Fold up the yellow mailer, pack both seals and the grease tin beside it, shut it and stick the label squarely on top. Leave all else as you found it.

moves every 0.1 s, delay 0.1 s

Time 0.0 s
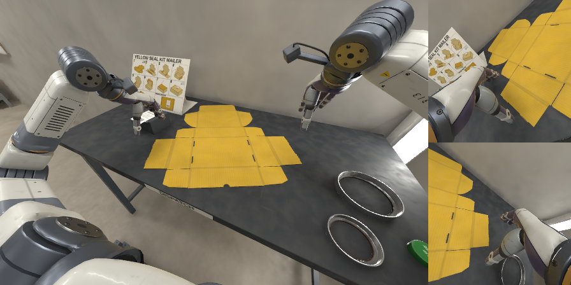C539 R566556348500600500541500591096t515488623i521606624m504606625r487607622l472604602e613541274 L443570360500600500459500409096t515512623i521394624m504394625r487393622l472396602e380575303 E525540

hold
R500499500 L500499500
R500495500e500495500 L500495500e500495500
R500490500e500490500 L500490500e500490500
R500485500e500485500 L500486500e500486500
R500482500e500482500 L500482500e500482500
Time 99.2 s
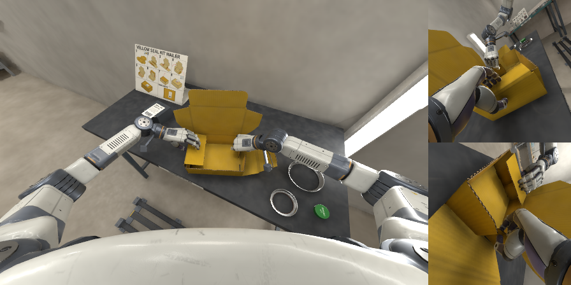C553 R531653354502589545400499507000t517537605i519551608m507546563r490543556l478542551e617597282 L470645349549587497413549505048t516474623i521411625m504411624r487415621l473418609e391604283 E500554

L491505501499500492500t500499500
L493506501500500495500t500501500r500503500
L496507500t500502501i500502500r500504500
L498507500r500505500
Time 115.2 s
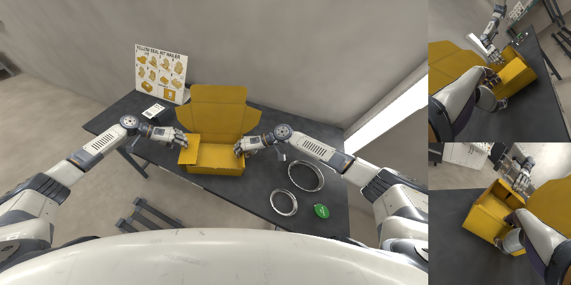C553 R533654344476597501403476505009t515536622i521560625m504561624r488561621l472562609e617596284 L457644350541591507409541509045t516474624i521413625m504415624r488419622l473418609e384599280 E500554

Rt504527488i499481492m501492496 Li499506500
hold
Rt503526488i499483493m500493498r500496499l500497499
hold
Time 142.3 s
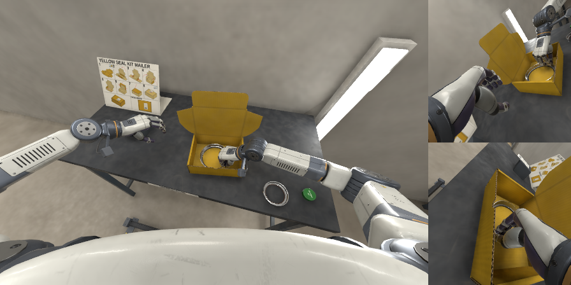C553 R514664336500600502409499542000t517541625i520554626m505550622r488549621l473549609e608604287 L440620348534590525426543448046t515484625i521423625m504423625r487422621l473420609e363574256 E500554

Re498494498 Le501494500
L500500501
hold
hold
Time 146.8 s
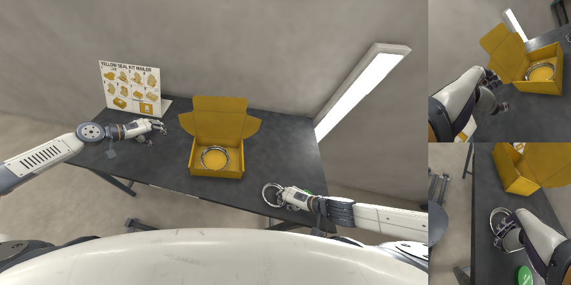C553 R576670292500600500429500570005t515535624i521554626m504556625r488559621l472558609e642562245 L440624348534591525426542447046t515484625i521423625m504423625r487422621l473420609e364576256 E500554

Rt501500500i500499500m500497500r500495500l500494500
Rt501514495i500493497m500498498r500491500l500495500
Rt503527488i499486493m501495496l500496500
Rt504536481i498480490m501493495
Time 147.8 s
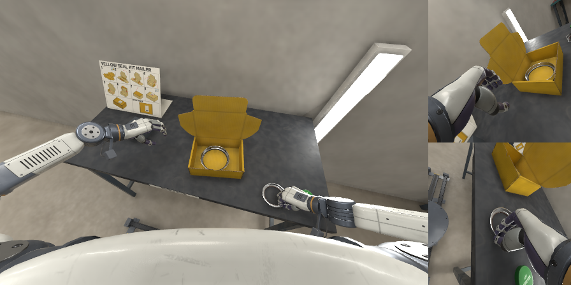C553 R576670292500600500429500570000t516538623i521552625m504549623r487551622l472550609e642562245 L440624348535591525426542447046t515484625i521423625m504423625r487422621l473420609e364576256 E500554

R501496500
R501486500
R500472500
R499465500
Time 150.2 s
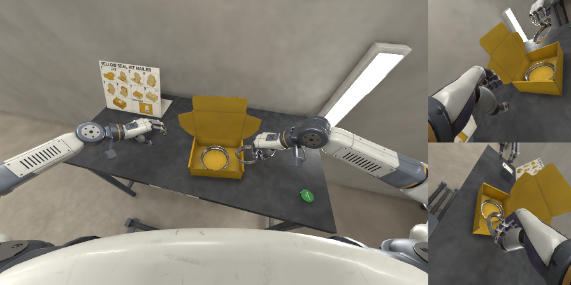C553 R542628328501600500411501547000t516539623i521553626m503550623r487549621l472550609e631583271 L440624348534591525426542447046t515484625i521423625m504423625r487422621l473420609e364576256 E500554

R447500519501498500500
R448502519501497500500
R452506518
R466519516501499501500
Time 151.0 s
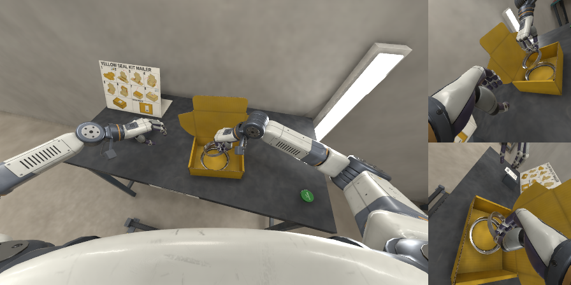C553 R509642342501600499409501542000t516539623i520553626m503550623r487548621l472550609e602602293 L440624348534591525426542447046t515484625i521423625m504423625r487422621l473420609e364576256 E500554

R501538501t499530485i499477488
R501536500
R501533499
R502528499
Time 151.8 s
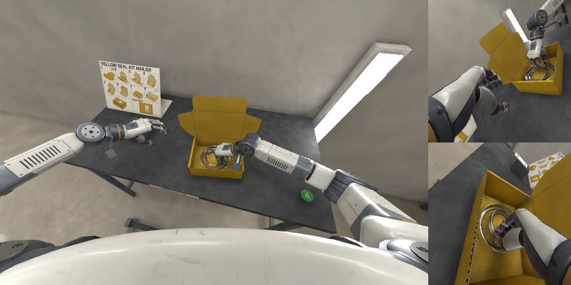C553 R510667342500600500409500542000t516538624i520552625m503548622r488548621l472550609e599610288 L440624348534591525426542447046t515484625i521423625m504423625r487422621l473420609e364576256 E500554

hold
R501502500
Rt498532483m501496497r501498499
Rt498525489i499484492m501497498
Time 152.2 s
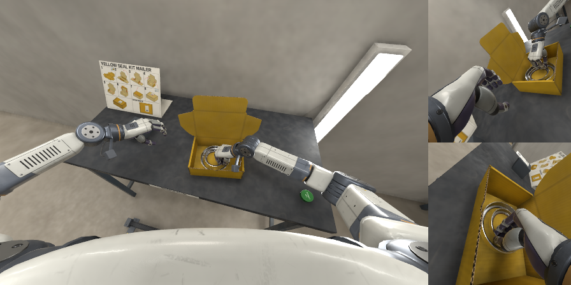C553 R510669342500600501409500542000t516537624i520552625m503548622r488548621l472550609e599611287 L440624348534591525426542447046t515484625i521423625m504423625r487422621l473420609e364576256 E500554

R501500500499500500500t499509497i500494498m500499499r500498499
R500499500t500499500i500501500m500501500r500500499l500501500
R500497500t500497500i500503500m499503500r500502499l500504500
R500492500t500496500i500505500m499505501r500504500l499505500
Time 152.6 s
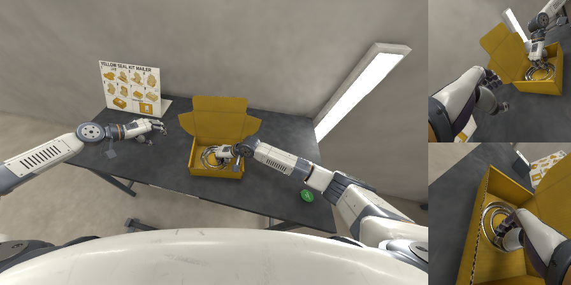C553 R510669342501600500409501542001t516535624i521553626m504549622r488549621l473551609e599610288 L440624348534591525426542447046t515484625i521423625m504423625r487422621l473420609e364576256 E500554

R500473501t499484500i500518500m499519502r499520502l500521500
R500455500t499473500i499529500m500530503r500528501l501525501
R503446498t499468500i500534500m500533503r500538500l501536498
R508449492t500479500m501523502l500523498
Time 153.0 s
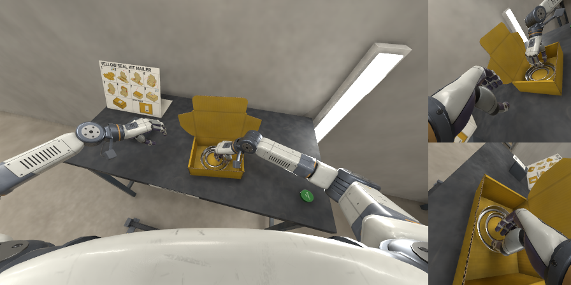C553 R510656342500600500409500542044t515516625i521576626m502573625r487572622l472574611e602606290 L440624348534591525426542447046t515484625i521423625m504423625r487422621l473420609e364576256 E500554

R519462482m501515500l500512497e525480494
R531477471499501500500l500505498
R538489464
R540496462499501500500
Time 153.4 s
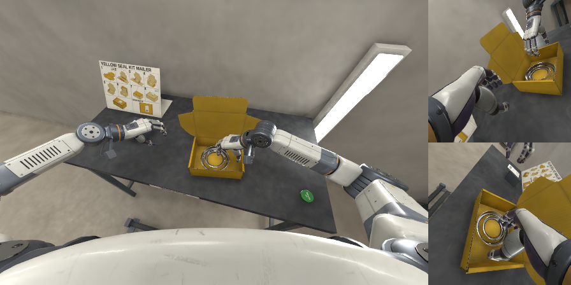C553 R518642335501600500409500542077t515500625i521593626m503592626r487593621l473592608e612600286 L440624348535591525426542447046t515484625i521423625m504423625r487422621l473420609e364576256 E500554

R541499462
R540499463500501500500
R540499464500502500500
R542500465
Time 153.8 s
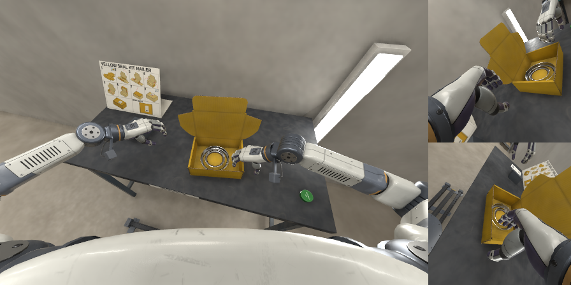C553 R537641317500600500410500544078t515500625i521593626m504593625r487593621l472595607e632586264 L440624348535591525426542447046t515484625i521423625m504423625r487422621l473420609e364576256 E500554

R546502470499503500500
R549504476499505500500
R551506483499506500500
R552508489500507500500
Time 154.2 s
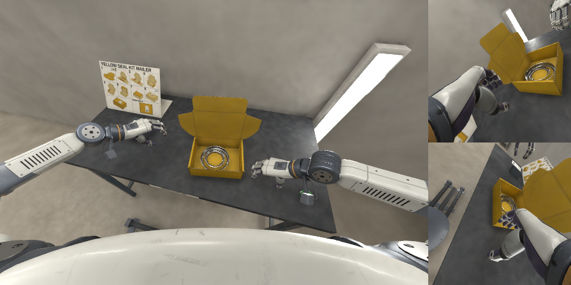C553 R557642306500600500413500549078t515500625i521593626m504593625r487593621l472595607e641563248 L440624348535591525426542447046t515484625i521423625m504423625r487422621l473420609e364576256 E500554

R553510494500508500500
R554510495499509500500
R554510496499509499500
R554511496500509499500
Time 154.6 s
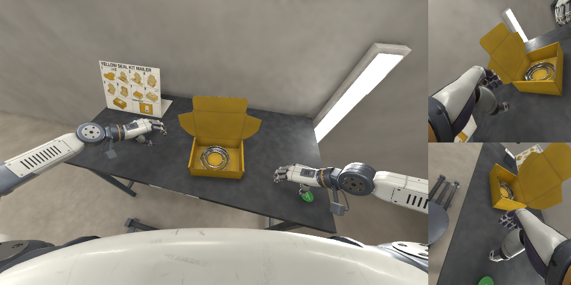C553 R580646303500600499419500559078t515500625i521593626m504593625r487593621l472595607e642546241 L440624348535591525426542447046t515484625i521423625m504423625r487422621l473420609e364576256 E500554

R554512496500509500500
R550514496500508500500
R537524497500506500500
R522531498500503500500
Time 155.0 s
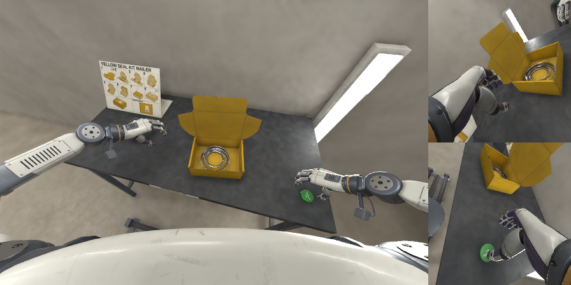C553 R599650301500600499427501568078t515500625i521593626m504593625r487593621l472595607e641543236 L440624348535591525426542447046t515484625i521423625m504423625r487422621l473420609e364576256 E500554

R509523499
R503509499500500499500
hold
R499499499
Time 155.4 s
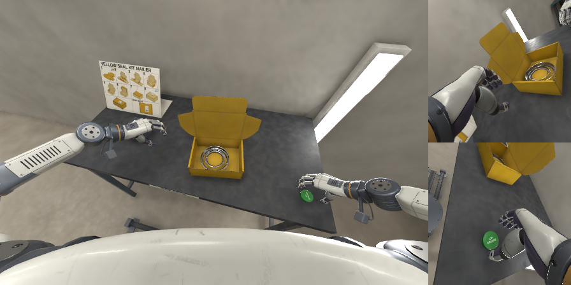C553 R605659301500600499429501570078t515500625i521593626m504593625r487593621l472595607e642548237 L440624348534591525426542447046t515484625i521423625m504423625r487422621l473420609e364576256 E500554

hold
R500502500t500504500i500496500m500495500r500494500l500491502
R501515500l500489502
R502527499t500504500i500496500m500495500r500494500l500490502
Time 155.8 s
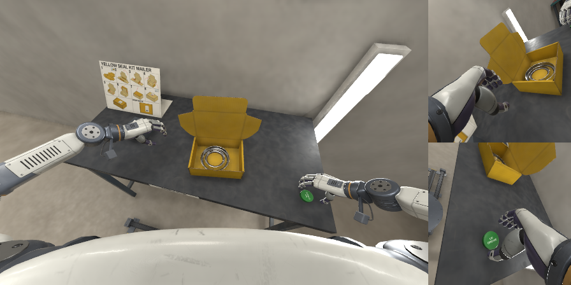C553 R605659301501600499429501570077t515501625i521592626m504592625r487592621l472593608e642548238 L440624348534591525426542447046t515484625i521423625m504423625r487422621l473420609e364576256 E500554

R502528499t500504500i500496500m500495500r500495500l500493500
R501521500t500504500i500496500m500495500r500495500l500494500
R500511500t500504500i500496500m500495500r500495500l500495500
R500503500t500504500i500496500m500495500r500495500l500494500
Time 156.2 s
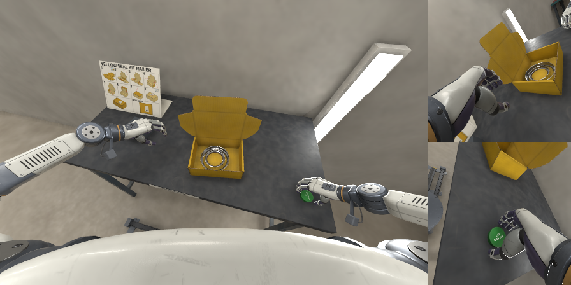C553 R606671300500600499429501570064t515506625i521586626m504584625r487584621l473580609e642556242 L440624348534591525426542447046t515484625i521423625m504423625r487422621l473420609e364576256 E500554

Rt500504500i500495500m500495500r500495500l500494500
Rt500504500m500495500r500495500l500495500
Rt500505500i500495500m500495500r500495500l500495500
Rt500505500i500495500m500495500r500495500l500495500
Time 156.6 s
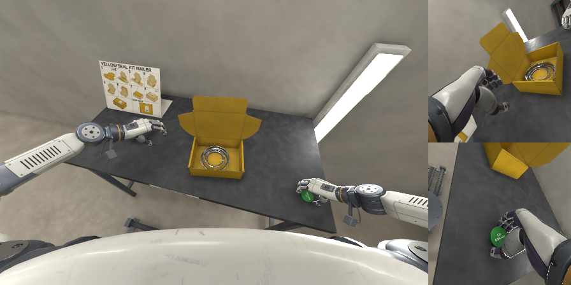C553 R606671301501600499429501570054t515511625i521581626m504579625r487578621l473573609e642556242 L440624348534591525426542447046t515484625i521423625m504423625r487422621l473420609e364576256 E500554

Rt500505500i500495500m500498500r500495500l500495500
Rt499500500i500495500m501500500r500495500l500495500
Ri500494500r500495500l500495500
Rt500508499i500496499m500497499r500498500l500505500
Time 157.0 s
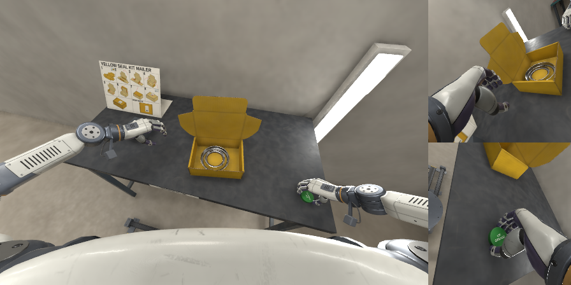C553 R606671301501600499429501570050t515513625i521576626m504578626r487572621l473568609e642556242 L440624348534591525426542447046t515484625i521423625m504423625r487422621l473420609e364576256 E500554

Rt502525496i500491498m500493498
Rt504538490i499484496m500490497r500501500
Rt504540488i499481495m500488497
R500499500t503539488i499478495m500486497r500498500l500499500
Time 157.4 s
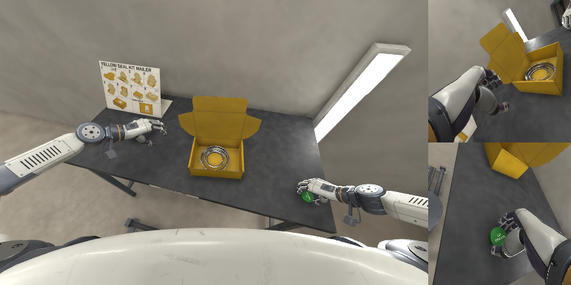C553 R606671301501600499429501570046t516516624i521575625m504578625r487571621l473572609e642556242 L440624348534591525426542447046t515484625i521423625m504423625r487422621l473420609e364576256 E500554

R500492500i499477494m501485496r500494499
R500483500
R499472500
R500465499
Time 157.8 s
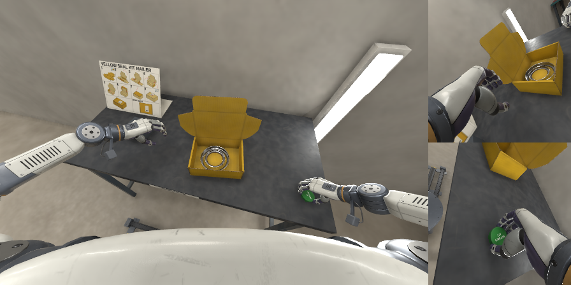C553 R606666300501600499429501570045t516516624i521575625m504577625r487569621l473571609e642551239 L440624348534591525426542447046t515484625i521423625m504423625r487422621l473420609e364576256 E500554

R500476499
R500491500
hold
hold
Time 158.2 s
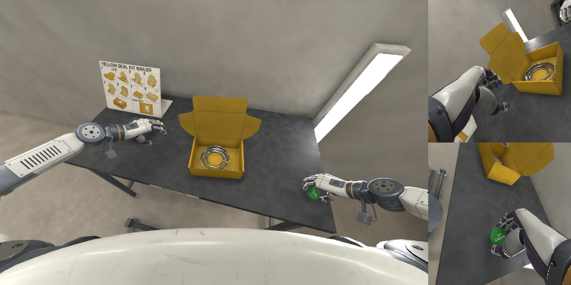C553 R606657300501600499429501570045t516516624i521575625m504577625r487569621l473571609e642547237 L440624348535591525426542447046t515484625i521423625m504423625r487422621l473420609e364576256 E500554

hold
hold
R480495509500498500500
R461491518500496500500
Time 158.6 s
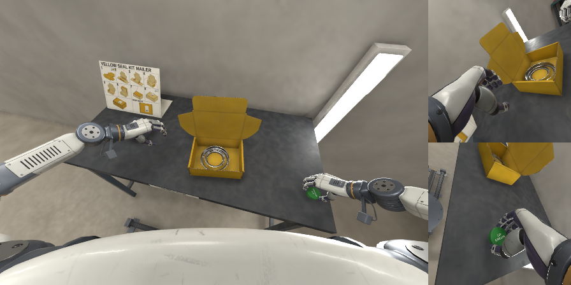C553 R605657301501600499428501570045t516516624i521575625m504577625r487569621l473571609e642547238 L440624348534591525426542447046t515484625i521423625m504423625r487422621l473420609e364576256 E500554

R451489523500494501500
R452488523500494501500
R454488523500495500500
R454488522501495500500
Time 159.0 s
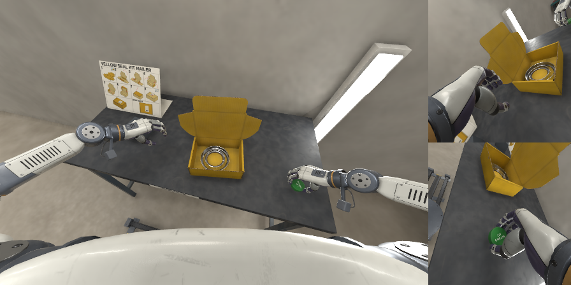C553 R588653308500600499423501564045t516516624i521575625m504577625r487569621l473571609e642553242 L440624348534591525426542447046t515484625i521423625m504423625r487422621l473420609e364576256 E500554

R453488522501494500500
R454488523500494500500
R454488523500495500500t501538488r501495499
R453489522500495500500
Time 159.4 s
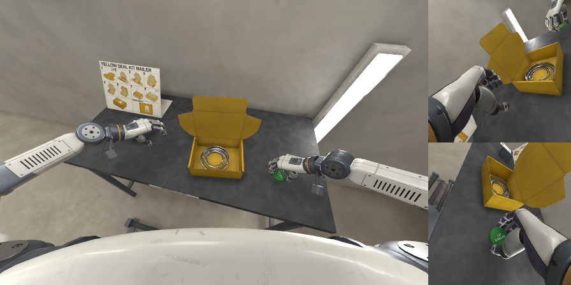C553 R568649318500600499418501558045t516516624i521575625m504577625r487569621l473571609e640568251 L440624348534591525426542447046t515484625i521423625m504423625r487422621l473420609e364576256 E500554

R453490521500494500500
R452491521501494500500
R451493521501496500500
R452496520500497500500
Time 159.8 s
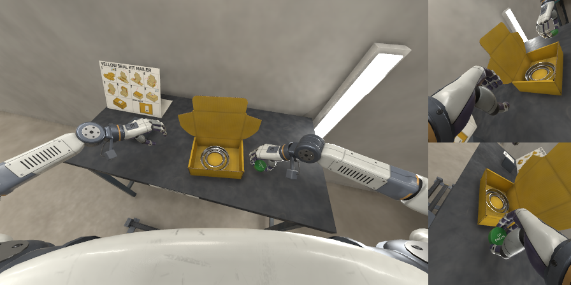C553 R548644327500600500414501551045t516516624i521575625m504577625r487568621l473571609e632584266 L440624348534591525426542447046t515484625i521423625m504423625r487422621l473420609e364576256 E500554

R451497520500497500500
R451499519500497500500
R451500518500497500500
R451499519501497500500
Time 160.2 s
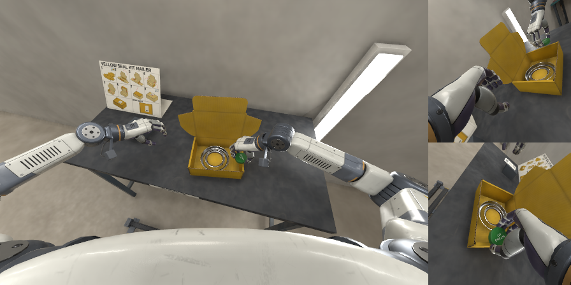C553 R527643335501600499412501547045t516516624i521575625m504577625r487568621l473571609e618597282 L440624348534591525426542447046t515484625i521423625m504423625r487422621l473420609e364576256 E500554

R451500519501497500500
R453502519
R463509519500498501500
R475518518
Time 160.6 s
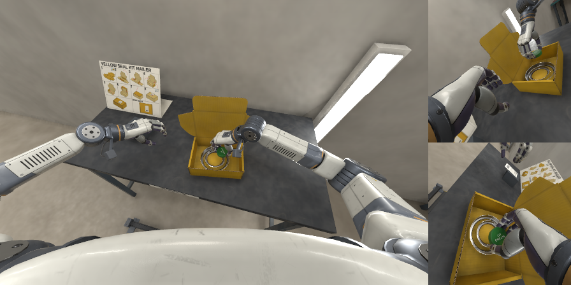C553 R504644345501600499410501543045t516516624i521575625m504577625r487568621l473571609e596604297 L440624348534591525426542447046t515484625i521423625m504423625r487422621l473420609e364576256 E500554

R489527512501499500500
R497533505
R501533501
R501530500
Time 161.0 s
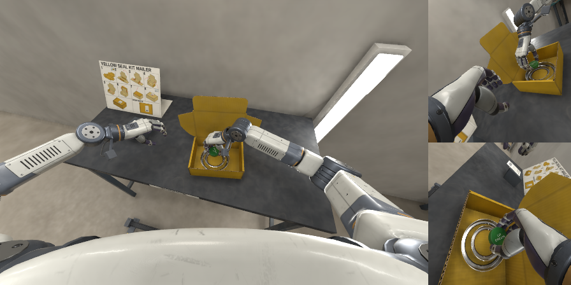C553 R499656349501600500409501542045t516516624i521575625m504577625r487568621l473571609e590608297 L440624348534591525426542447046t515484625i521423625m504423625r487422621l473420609e364576256 E500554

R501527500
R500523500
R500519499
R500515499
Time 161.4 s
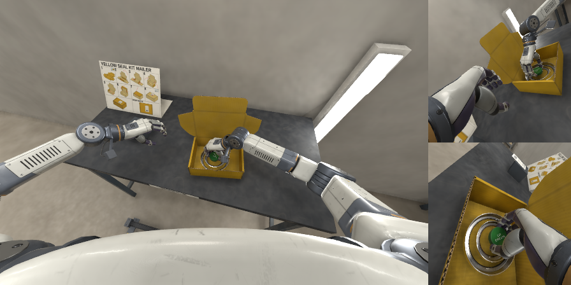C553 R499666349501600500409501542045t516516624i521575625m504577625r487568621l473571609e589611294 L440624348534591525426542447046t515484625i521423625m504423625r487422621l473420609e364576256 E500554

R500509500
R500503500
hold
hold
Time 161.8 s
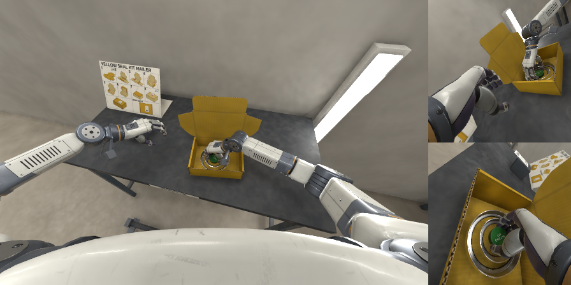C553 R500670349501600500409501542045t516516624i521575625m504577625r487568621l473571609e588612294 L440624348534591525426542447046t515484625i521423625m504423625r487422621l473420609e364576256 E500554

Rt500530492i500483496m501489497r501497499
R500501500t500510498i500494499m500496499r500499500
R500500500t500499500i500501500m500501500r500501500l500501500
R500499500t500497500i499503500m500503500r500503500l500504500
R500497500t500496500i499505500m500505500r500506500l500506500
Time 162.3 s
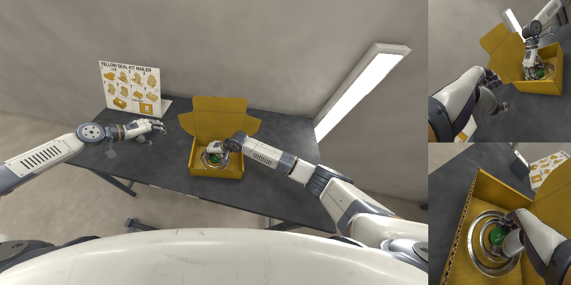C553 R500670349501600500409501542049t516513624i521576625m504578625r487569622l473572609e588612294 L440624348534591525426542447046t515484625i521423625m504423625r487422621l473420609e364576256 E500554

R500492501t500486500i500516500m500515500r500520500l500517500
R500474501t500489500i500513500m500513500r500516501e506490508
R500456500t500494500i500508500m500506500r500514500e510484511
R501448499500501501500l500504499
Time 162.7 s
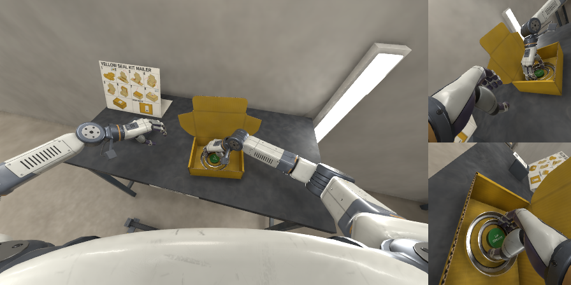C553 R499665349501600500409500542072t515503625i521589626m504590626r487585622l473588610e590610295 L440624348534591525426542447046t515484625i521423625m504423625r487422621l473420609e364576256 E500554

R502447498501502503500t500502500
R506450496504504506500
R511454494507506510500
R514461493508507513500
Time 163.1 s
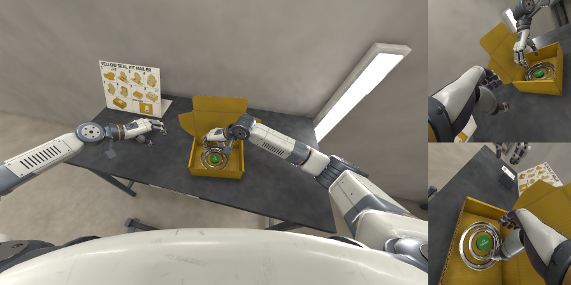C553 R501643348496600503411495545072t515504624i521590626m504590626r487590622l473591608e596604297 L440624348535591525426542447046t515484625i521423625m504423625r487422621l473420609e364576256 E500554

R514467493509508514500
R514472492509508513500
R513474492509508513500
R513474493509509514500
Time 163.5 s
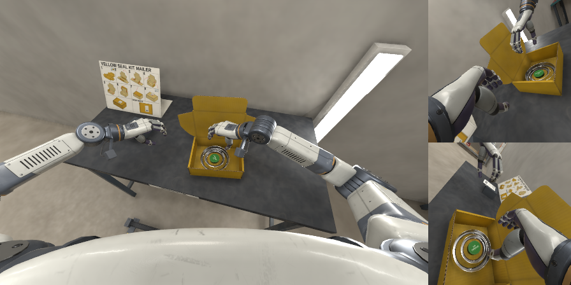C553 R506626345476595519421470553071t515504624i521590626m504590626r487590622l473591608e609604284 L440624348535591525426542447046t515484625i521423625m504423625r487422621l473420609e364576256 E500554

R512474494510509513500
R511476496510509512500
R510477499510509512500
R508479502511510511500
